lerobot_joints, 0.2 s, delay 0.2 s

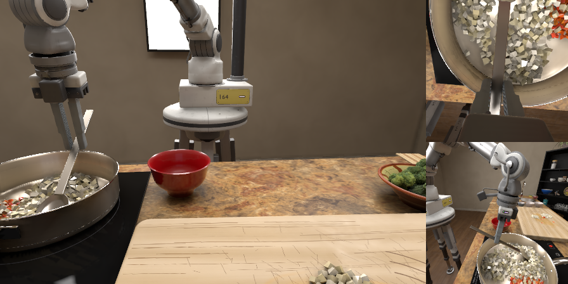R joints 24 55 -8 65 2 69 -30, 534 -293 1029, -16 0 -99, 1 -100 0, 15. Torso joints 412. Camera 1058 -66 1206, -94 9 -33, 9 100 1
{"j1.pos": 23.5, "j2.pos": 55.0, "j3.pos": -8.2, "j4.pos": 64.8, "j5.pos": 2.1, "j6.pos": 68.6, "j7.pos": -30.0, "grip.pos": 19, "t1.pos": 411.8}

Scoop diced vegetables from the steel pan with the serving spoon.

{"j1.pos": 25.1, "j2.pos": 52.7, "j3.pos": -6.6, "j4.pos": 71.6, "j5.pos": 3.9, "j6.pos": 59.2, "j7.pos": -32.0, "grip.pos": 0, "t1.pos": 411.8}
